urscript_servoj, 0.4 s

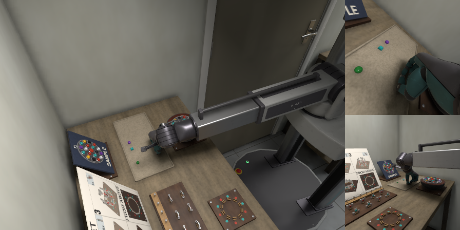R joints -2 84 220 -37 -84 91, 770 -85 3, 0 0 -100, 8 -100 0, 0, tips 18 37 105, 20 58 104, 6 36 87, -9 31 78, -18 32 70. Torso joints 592. Base. Camera 882 548 828, -21 -69 -69, -96 29 0
servoj([-0.0349, 1.4719, 0.220, -0.6479, -1.4636, 1.5959])
rq_move(255)
set_thumb([0.018, 0.037, 0.105])
set_index([0.020, 0.058, 0.104])
set_middle([0.006, 0.036, 0.087])
set_ring([-0.009, 0.031, 0.078])
set_little([-0.018, 0.032, 0.070])
set_torso([0.592])
set_base([0.000, 0.000, 0.0000])

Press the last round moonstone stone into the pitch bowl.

servoj([-0.0352, 1.4710, 0.220, -0.6475, -1.4635, 1.5964])
set_thumb([0.018, 0.040, 0.102])
set_index([0.019, 0.054, 0.102])
set_middle([0.006, 0.034, 0.081])
set_ring([-0.008, 0.030, 0.073])
set_little([-0.017, 0.031, 0.065])
set_base([0.000, 0.000, 0.0001])
